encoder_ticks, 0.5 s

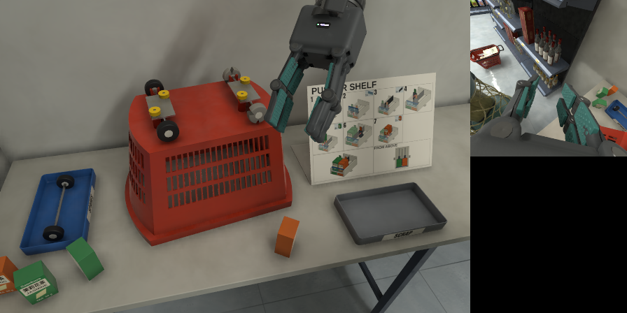R joints 154 15 28 105 30 -56 89, 637 66 496, -19 73 -65, 98 13 -14, 44. Torso joints 612. Base. Camera 473 375 746, 48 -55 -68, -75 -67 1
3805,2221,2368,3244,2392,1406,3065,44,612,0,0,2048

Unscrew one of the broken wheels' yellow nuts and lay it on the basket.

3782,2068,2204,3095,2283,1323,3214,44,612,0,0,2048
